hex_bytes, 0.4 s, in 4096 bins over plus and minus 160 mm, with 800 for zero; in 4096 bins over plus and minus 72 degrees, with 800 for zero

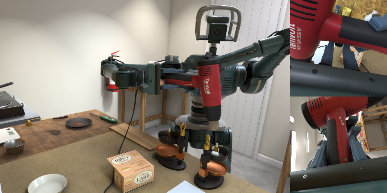R 134 129 775, 100 -5 -1, 5 100 -2, 44. L 176 166 757, -51 34 -79, -84 1 54, 20. Base. Camera 1394, 1 25 97, 100 -5 0

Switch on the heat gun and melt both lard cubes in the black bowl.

800800800800800800B037EE8047FA800800800D3A800800800
